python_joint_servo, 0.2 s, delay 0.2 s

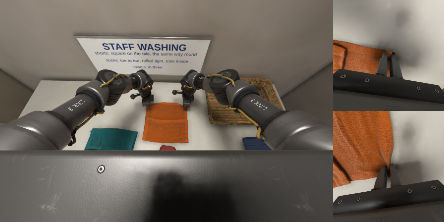R joints 64 -3 -125 34 -49 10 50, 566 -131 15, 0 0 -100, 100 -4 0, 10. L joints 64 -4 -127 32 -48 12 47, 572 129 15, 1 0 -100, 100 -4 1, 8. Torso joints 942. Base. Head 0 63. Camera 112 0 818, 46 0 -89, 0 -100 0
right.servo_j([1.110, -0.046, -2.180, 0.586, -0.858, 0.175, 0.879])
right.gripper.move(0.010)
left.servo_j([1.109, -0.069, -2.220, 0.551, -0.839, 0.204, 0.819])
left.gripper.move(0.008)
torso.move(0.942)
base.move(0.000, 0.000, 0.000)
head.move(0.000, 1.099)

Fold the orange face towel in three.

right.servo_j([1.107, -0.036, -2.172, 0.610, -0.854, 0.155, 0.885])
right.gripper.move(0.003)
left.servo_j([1.103, -0.072, -2.222, 0.545, -0.842, 0.210, 0.818])
left.gripper.move(0.002)
head.move(-0.002, 1.098)
